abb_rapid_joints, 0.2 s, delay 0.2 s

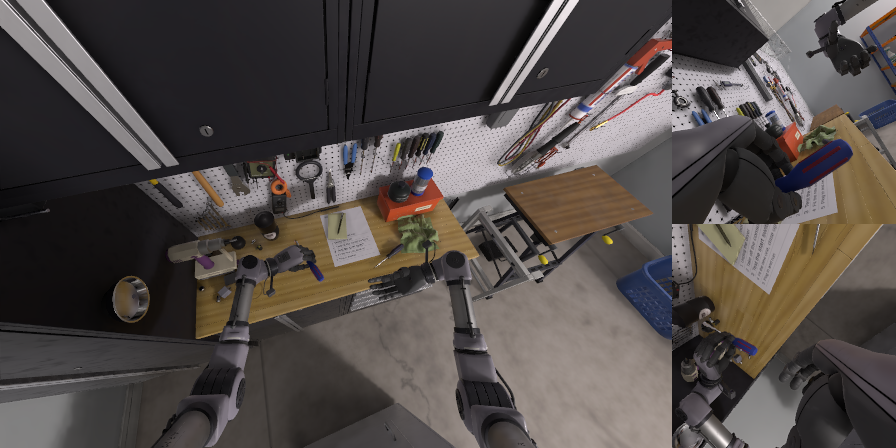R joints 11 15 88 82 -103 89, 424 -131 1137, -23 95 23, 3 24 -97, 71, tips 5 4 123, 24 90 125, 5 91 125, -15 91 122, -36 87 110. L joints 14 5 71 76 -64 -80, 527 100 1011, 21 -53 -82, -45 69 -56, 17, tips 16 -30 124, 22 -63 125, 5 -62 125, -11 -55 121, -30 -57 109. Torso joints 728. Base. Head 0 60. Camera 227 0 1825, 50 0 -87, 0 -100 0
T_ROB_R: MoveAbsJ [10.7,14.7,88.4,82.4,-103.3,89.0], vmax, fine, tool0;
T_ROB_R: g_MoveTo 71.4;
T_ROB_R: Set_thumb [5.3,4.2,123.1];
T_ROB_R: Set_index [24.4,90.2,125.5];
T_ROB_R: Set_middle [5.0,90.9,125.1];
T_ROB_R: Set_ring [-14.7,91.2,121.7];
T_ROB_R: Set_little [-36.4,86.7,109.7];
T_ROB_L: MoveAbsJ [13.9,4.9,71.4,76.3,-63.8,-80.1], vmax, fine, tool0;
T_ROB_L: g_MoveTo 17.4;
T_ROB_L: Set_thumb [15.9,-29.9,124.5];
T_ROB_L: Set_index [21.9,-62.9,125.4];
T_ROB_L: Set_middle [5.0,-61.7,125.1];
T_ROB_L: Set_ring [-11.5,-54.9,121.3];
T_ROB_L: Set_little [-30.2,-57.3,109.5];
Set_torso [728.4];
Set_base [0.0,0.0,0.0];
Set_head [0.0,59.9];

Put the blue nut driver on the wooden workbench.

T_ROB_R: g_MoveTo 71.0;
T_ROB_R: Set_thumb [5.4,4.7,123.3];
T_ROB_R: Set_index [23.9,89.9,125.2];
T_ROB_R: Set_middle [5.0,90.6,125.0];
T_ROB_R: Set_ring [-14.2,90.4,121.4];
T_ROB_R: Set_little [-37.2,89.5,108.7];
T_ROB_L: MoveAbsJ [15.2,3.8,67.4,61.3,-60.5,-74.2], vmax, fine, tool0;
T_ROB_L: g_MoveTo 2.6;
T_ROB_L: Set_thumb [18.1,-49.1,118.4];
T_ROB_L: Set_index [20.9,-51.4,121.8];
T_ROB_L: Set_middle [5.0,-55.5,122.6];
T_ROB_L: Set_ring [-11.6,-54.3,121.1];
T_ROB_L: Set_little [-30.4,-57.2,109.5];
Set_head [0.0,59.8];
